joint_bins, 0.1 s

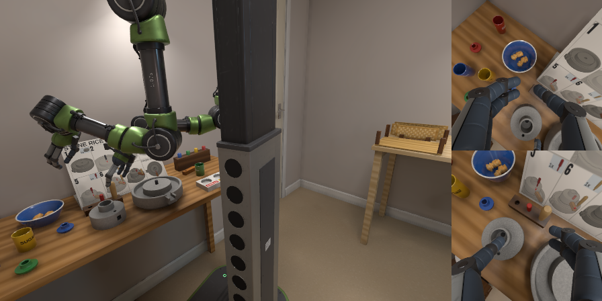R joints -57 5 92 23 -56 104, 380 238 152, 47 19 -86, 43 -90 3, 71, tips 0 -45 145, 12 44 146, -12 44 146. L joints 33 -7 122 46 -94 78, 476 368 251, 47 17 -87, 34 -94 0, 21, tips 0 19 146, 12 -18 146, -12 -18 146. Torso joints 810. Base. Camera -465 646 511, 55 -77 -31, -82 -56 -6

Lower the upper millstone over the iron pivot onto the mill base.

126 134 115 136 132 117 144 128 128 128 128 128 128 128 128 128 128 128 128 128 128 128 42 128 128 128 128 128 128 128 128 128 128 128 128 128
